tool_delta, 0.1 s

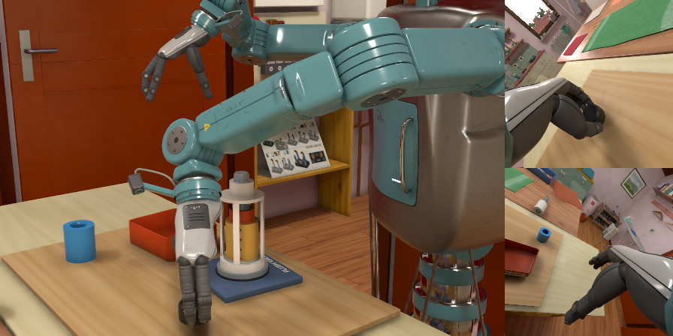R -149 186 1309, 0 100 0, -98 0 -22, 96, tips 15 -12 123, 21 106 124, 4 106 125. L -81 398 800, 1 100 0, -16 0 99, 34, tips 15 -22 124, 21 -71 125, 4 -70 125. Base. Camera 447, 0 25 97, 100 1 0

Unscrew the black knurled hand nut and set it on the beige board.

R500500500 L502498516500501501485t502475493i499518495m501508498
